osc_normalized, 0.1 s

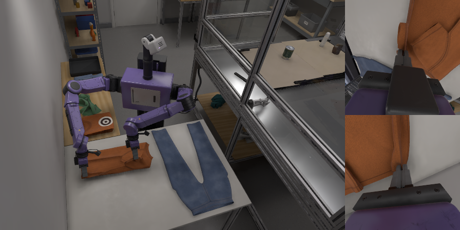R 651 -255 36, 39 10 -92, 81 43 39, 4. L 521 17 93, 36 17 -92, -83 -40 -39, 4. Base. Camera 1378 251 1329, -71 -3 -70, -12 99 7

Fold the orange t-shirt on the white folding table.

[-0.018, -0.008, 0.000, 0.026, -0.050, -0.005, 0.88, -0.062, -0.029, -0.019, 0.026, -0.055, -0.004, 0.87, 0.000, 0.000, 0.000]
